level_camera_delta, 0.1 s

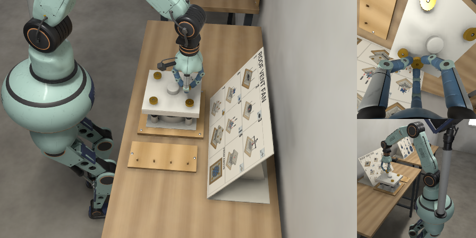R 40 904 899, -1 100 0, 11 0 99, 21, tips 0 -17 146, 17 10 146, -16 9 146. Base. Camera 1071, 1 77 64, 100 -1 0

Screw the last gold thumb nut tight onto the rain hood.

R506497525501459500486t500513494i482490490m518491490 B500500500
